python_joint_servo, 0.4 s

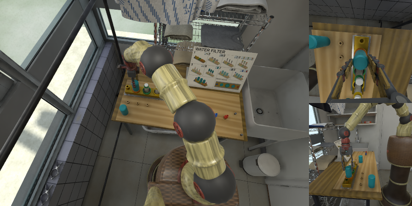R joints -31 50 25 59 0 45 120, 658 375 147, 0 0 -100, 100 1 0, 52. Torso joints 400. Base. Camera 43 201 1069, 44 2 -90, 5 -100 0
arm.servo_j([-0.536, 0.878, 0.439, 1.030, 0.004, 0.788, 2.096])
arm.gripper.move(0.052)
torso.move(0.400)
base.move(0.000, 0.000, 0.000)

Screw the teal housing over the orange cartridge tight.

arm.servo_j([-0.535, 0.878, 0.439, 1.030, 0.003, 0.788, 2.909])
arm.gripper.move(0.067)
